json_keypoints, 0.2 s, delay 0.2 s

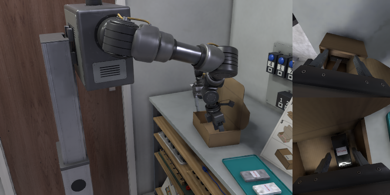R 570 -120 44, 29 -7 -96, -22 -98 0, 66. L 600 44 91, -11 -46 -88, 98 -22 0, 80. Base. Camera -162 -1043 707, 33 86 -39, 93 -37 -4
{"right": {"points": [535.5, -111.7, 158.8, 579.4, -77.8, 44.1, 560.6, -161.3, 44.2]}, "left": {"points": [612.9, 98.9, 197.0, 649.0, 32.5, 91.2, 551.5, 54.5, 91.3]}, "base": [0.0, 0.0, 0.000]}

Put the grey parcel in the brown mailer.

{"right": {"points": [531.4, -140.4, 237.9, 574.8, -106.7, 123.0, 556.0, -190.1, 123.2]}, "left": {"points": [612.9, 98.6, 191.2, 648.9, 32.7, 85.0, 551.2, 54.8, 85.4]}}
